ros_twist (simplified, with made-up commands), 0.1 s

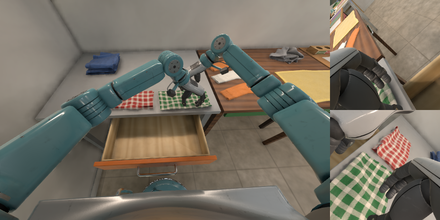R 587 -142 896, 0 0 -100, 1 100 0, 42, tips 15 18 124, 21 75 125, 4 75 125. L 479 -139 896, 0 0 -100, 0 100 0, 42, tips 15 -19 124, 22 -75 125, 4 -75 125. Base. Head -3 54. Camera 166 -1 1294, 58 -3 -81, -5 -100 0

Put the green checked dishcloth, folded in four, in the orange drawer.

right_twist: {linear: {x: 0.000, y: 0.000, z: 0.000}, angular: {x: 0.00, y: 0.00, z: 0.00}}
right_gripper: {position: 0.042}
right_thumb: {thumb_x: 0.000, thumb_y: 0.000, thumb_z: 0.000}
right_index: {index_x: 0.000, index_y: 0.000, index_z: 0.000}
right_middle: {middle_x: 0.000, middle_y: 0.000, middle_z: 0.000}
left_twist: {linear: {x: 0.000, y: 0.000, z: 0.000}, angular: {x: 0.00, y: 0.00, z: 0.00}}
left_gripper: {position: 0.041}
left_thumb: {thumb_x: 0.000, thumb_y: 0.000, thumb_z: 0.000}
left_index: {index_x: 0.000, index_y: 0.000, index_z: 0.000}
left_middle: {middle_x: 0.000, middle_y: 0.000, middle_z: 0.000}
cmd_vel: {linear: {x: 0.027, y: 0.047}, angular: {z: 0.00}}
head: {pan: 0.00, tilt: 0.00}
